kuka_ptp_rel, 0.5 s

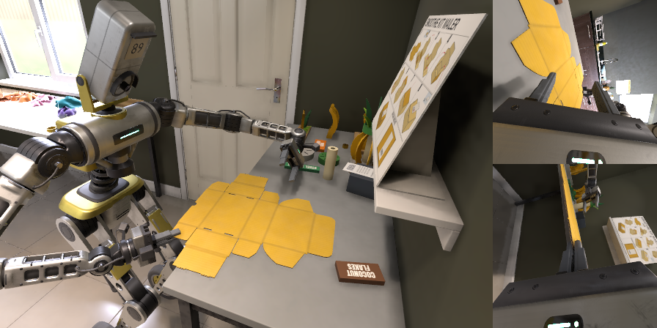R joints -8 58 -42 125 17 15 106, 328 -80 821, 54 84 0, 0 0 100, 2. L joints 64 52 -62 52 149 -84 150, 548 278 921, 14 -96 -24, -43 -28 86, 70. Torso joints 321. Base. Camera 795 -565 1407, -39 79 -47, 89 45 2

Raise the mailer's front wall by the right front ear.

R: PTP_REL {A1 -1.83, A2 -7.90, A3 -0.50, A4 -13.61, A5 -8.25, A6 19.44, A7 -10.79}
R: GRIP(0.3)
